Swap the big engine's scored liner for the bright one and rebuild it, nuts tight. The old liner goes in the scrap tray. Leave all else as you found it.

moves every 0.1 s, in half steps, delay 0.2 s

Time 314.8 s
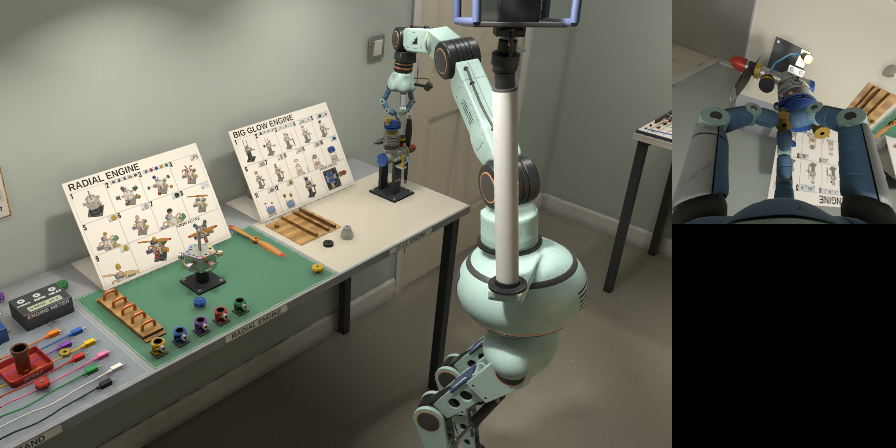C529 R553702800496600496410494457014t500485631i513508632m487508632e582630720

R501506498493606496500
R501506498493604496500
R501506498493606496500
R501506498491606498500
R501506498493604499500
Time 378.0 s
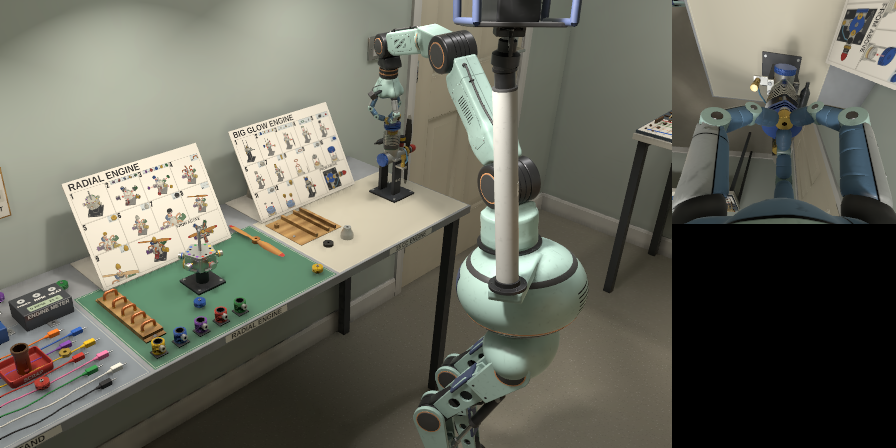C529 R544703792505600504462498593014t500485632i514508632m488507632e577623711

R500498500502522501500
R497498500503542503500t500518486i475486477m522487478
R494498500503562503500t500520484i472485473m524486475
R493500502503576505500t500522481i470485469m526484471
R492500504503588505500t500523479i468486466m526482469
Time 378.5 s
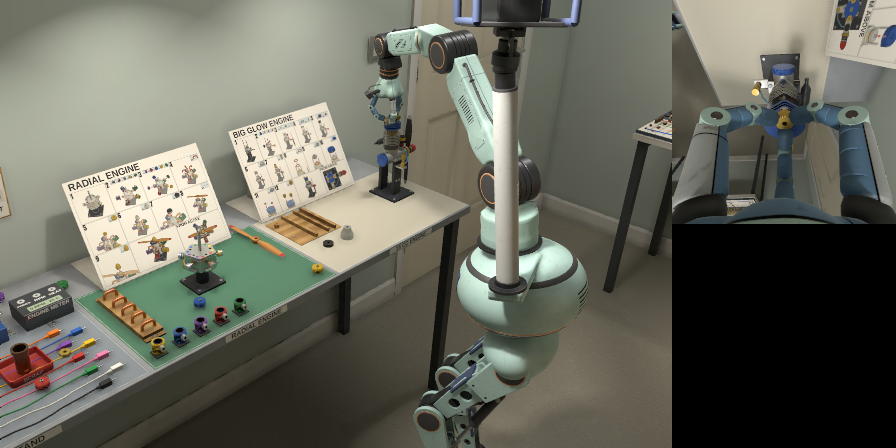C529 R544703791505600505491496599014t500485633i516506632m490509632e577623711

R492498504505574504500i468488467m525480469
R491498505503538503500i467490467
R492498504502512501500
Ri466492467m523476469
hold
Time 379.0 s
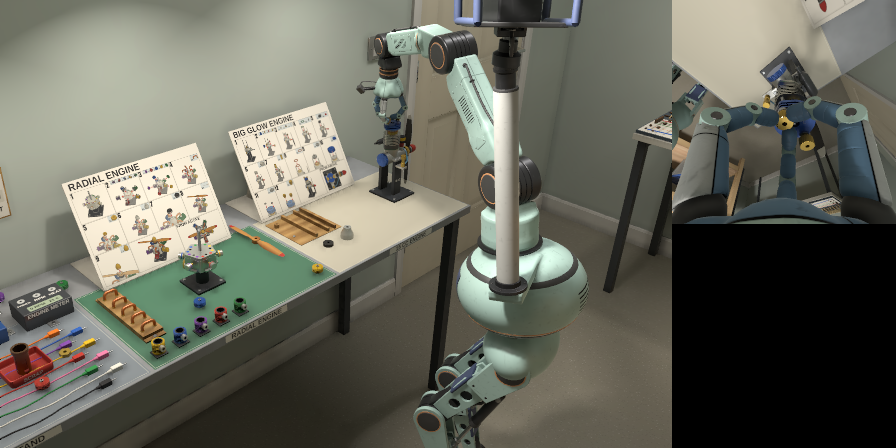C529 R544703791505600505538494592015t500485633i517502632m491513632e576623711

R492500506502520501500
R494500508503552503500i465493466m523474468
R494500508503558503500
R495500506503534503500i466496467m522472468
hold
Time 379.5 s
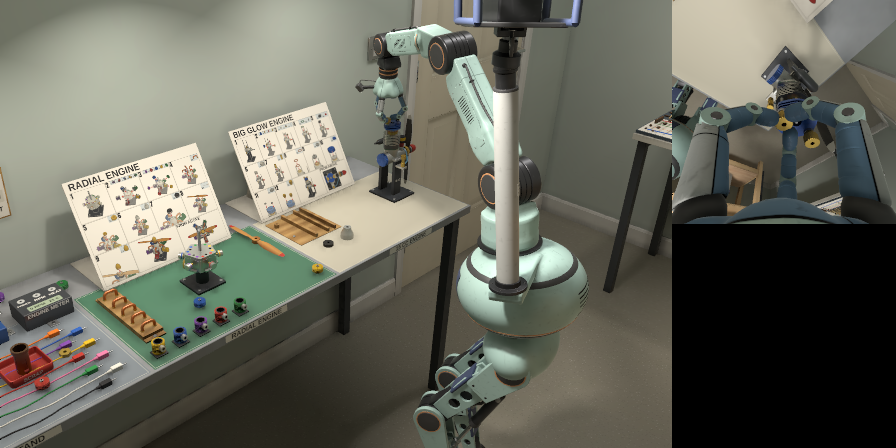C529 R544703791505600504562493578015t500485633i516499632m491514632e576624711

Ri466499467m521470467
hold
Rt500513491i478496483m516482483
Rt500499500i500499500m501500500
Rt500498500i502501500m499501500
Rt500496500i504503500m497502500
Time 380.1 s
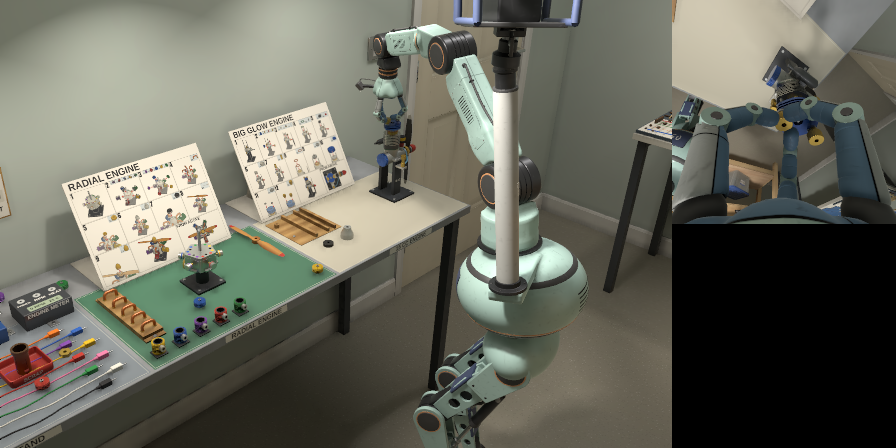C529 R544703792505600505565493576015t500485633i515499632m492514632e576624711

Rt500494500i507507501m493501500
Rt500494499i504508500m491498500
Rt500497500i501508501m493496501
Ri499505500
R501500498t500501500i499503500m499498500
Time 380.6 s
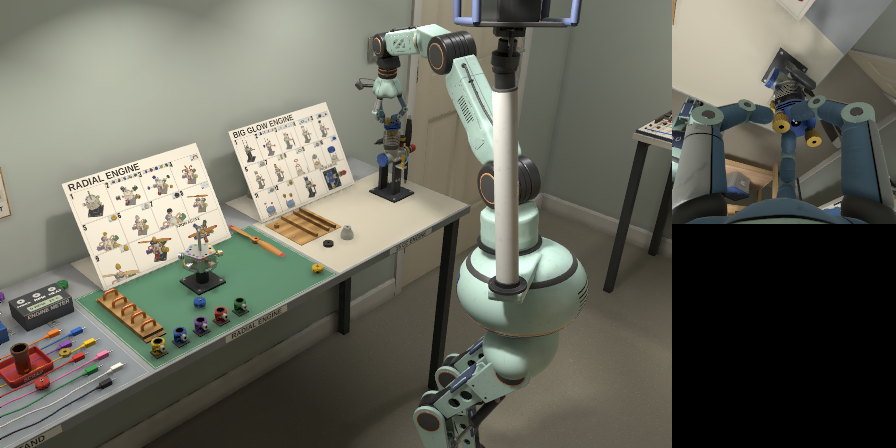C529 R543703792505600505565493575028t500477632i520507632m483514632e576624711

R505500497t500501500i499502500
R505500497m500499500
hold
Rm500499500
R500500500
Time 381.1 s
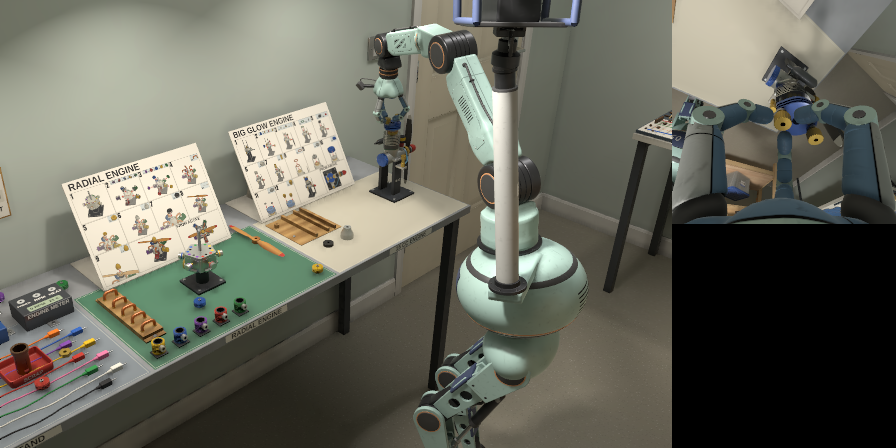C529 R544703792505600505565493575027t500478633i518511633m481511633e577623710

hold
R501490498t500489501i511506502m490506502
R501472498t500486505i514508506m486508506
R505450497499500502500t500486506i512507506
R515428492496500505500m493504504
R531422484493500505500t500497502
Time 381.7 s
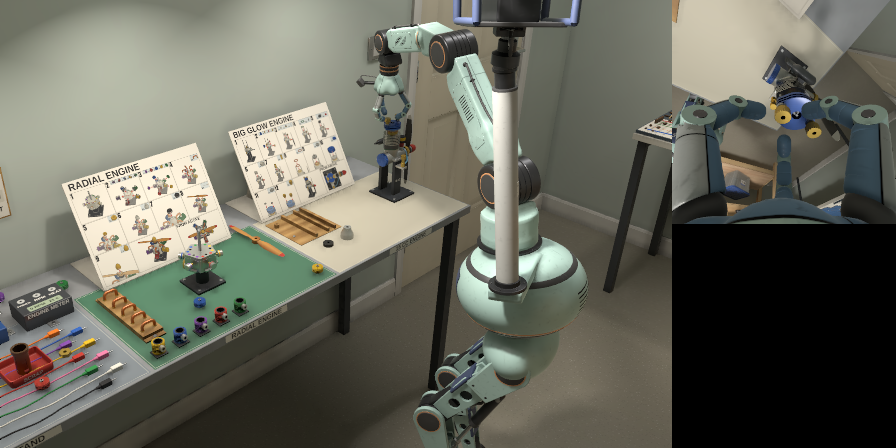C529 R544697791504600505565493575053t500465637i530517638m470518638e577622709

R552428478493500505500
R559448474493500505500
R554462473
R541474479
R529484488
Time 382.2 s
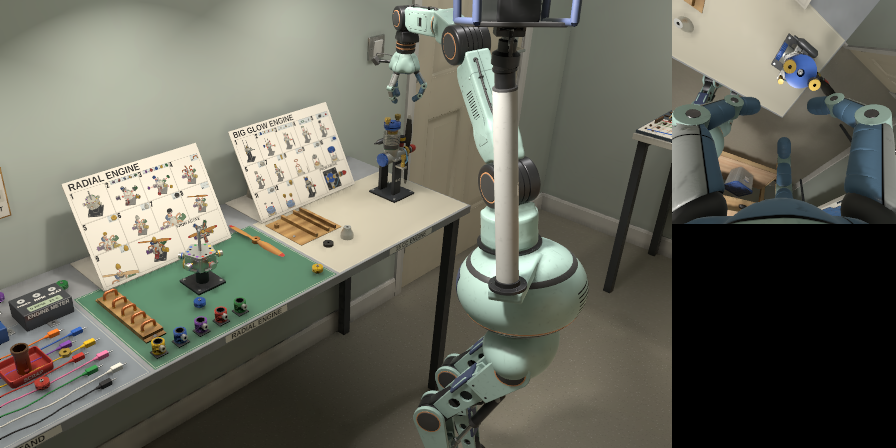C529 R557680786500600500566500576058t500463639i532518639m467519639e585614703

R518492491
hold
R501498498
hold
hold
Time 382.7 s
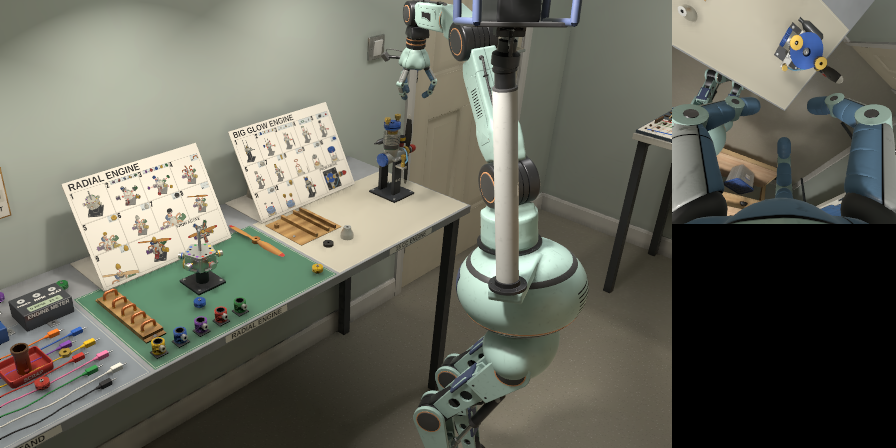C529 R561678783500600500566500576059t500463639i532518639m467519639e587612700

hold
hold
hold
hold
hold
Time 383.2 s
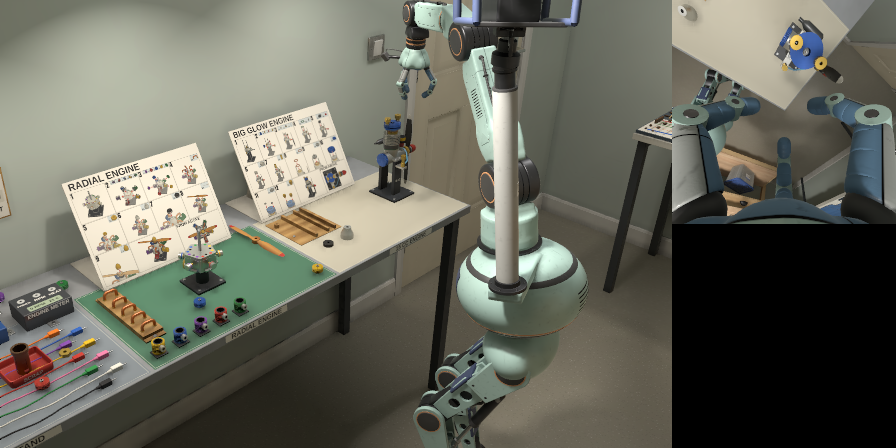C529 R561678783500600500566500575059t500463639i532518639m467519639e587612700

hold
hold
hold
hold
hold
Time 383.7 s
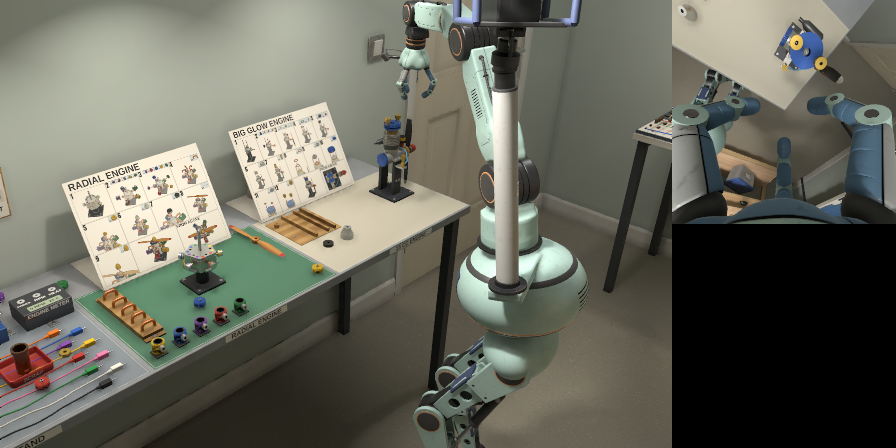C529 R561678783500600500566500575059t500463639i532518639m467519639e587612700

done
